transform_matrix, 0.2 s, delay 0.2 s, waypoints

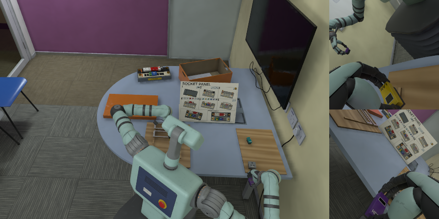R 442 -305 130, 0 0 -100, 65 76 0, 38, tips 12 13 105, 20 64 105, 5 63 105. L 383 215 132, 0 1 -100, 18 98 1, 38, tips 14 -14 104, 21 -64 105, 6 -64 105. Base. Camera -497 -431 1419, 57 46 -68, 64 -77 2
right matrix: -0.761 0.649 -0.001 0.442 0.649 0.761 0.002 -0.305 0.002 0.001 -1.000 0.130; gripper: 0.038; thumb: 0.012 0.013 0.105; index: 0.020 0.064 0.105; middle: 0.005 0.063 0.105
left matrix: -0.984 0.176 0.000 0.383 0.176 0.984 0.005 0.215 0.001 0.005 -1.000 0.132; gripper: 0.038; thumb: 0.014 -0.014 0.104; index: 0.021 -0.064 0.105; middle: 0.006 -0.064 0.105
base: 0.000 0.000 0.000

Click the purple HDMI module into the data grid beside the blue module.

right matrix: -0.761 0.649 0.000 0.442 0.649 0.761 0.000 -0.304 0.000 0.000 -1.000 0.130; gripper: 0.023; thumb: 0.015 0.051 0.091; index: 0.018 0.044 0.100; middle: 0.004 0.044 0.098
left matrix: -0.985 0.175 0.006 0.383 0.175 0.985 -0.003 0.215 -0.006 -0.002 -1.000 0.131; gripper: 0.023; thumb: 0.017 -0.051 0.090; index: 0.019 -0.046 0.101; middle: 0.004 -0.045 0.098
base: -0.037 0.047 -0.027
